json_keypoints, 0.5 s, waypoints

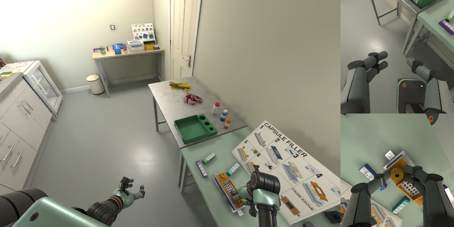R 414 -238 80, 0 0 -100, -3 100 0, 26, tips 0 -22 146, 12 21 147, -12 21 147. L 294 250 161, 68 0 -73, 0 -100 0, 38, tips 0 28 145, 12 -28 147, -12 -27 146. Base. Camera 130 27 823, 70 24 -67, 32 -95 0
{"right": {"points": [413.4, -238.1, 199.5, 414.4, -261.1, 79.5, 412.8, -214.7, 79.5], "thumb": [0.0, -22.3, 145.5], "index": [11.5, 21.0, 146.7], "middle": [-11.5, 21.5, 146.9]}, "left": {"points": [212.3, 250.2, 248.5, 294.3, 221.0, 160.9, 294.3, 279.4, 160.8], "thumb": [0.0, 28.0, 145.1], "index": [11.5, -27.5, 147.0], "middle": [-11.5, -27.3, 146.5]}, "base": [0.0, 0.0, 0.000]}

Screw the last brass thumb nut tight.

{"right": {"points": [413.4, -237.9, 199.5, 434.5, -247.1, 79.5, 392.8, -228.7, 79.5], "thumb": [0.0, -22.1, 145.5], "index": [11.5, 20.9, 146.7], "middle": [-11.5, 21.3, 147.0]}, "left": {"points": [212.1, 250.1, 248.8, 294.1, 220.8, 161.2, 294.1, 279.3, 161.2], "thumb": [0.0, 28.1, 145.0], "index": [11.5, -28.1, 146.3], "middle": [-11.5, -27.2, 146.6]}, "base": [-0.6, -0.4, 0.001]}
